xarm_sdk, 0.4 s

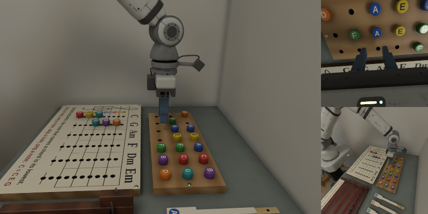R 627 159 44, -1 0 -100, 0 -100 0, 34. Camera 571 -434 305, 8 93 -37, 100 -7 2
arm.set_servo_cartesian([627.1, 158.8, 43.9, 179.9, 0.5, 0.0])
arm.set_gripper_position(260)

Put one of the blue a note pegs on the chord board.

arm.set_servo_cartesian([659.8, 149.9, 32.8, 179.9, 0.2, 0.0])
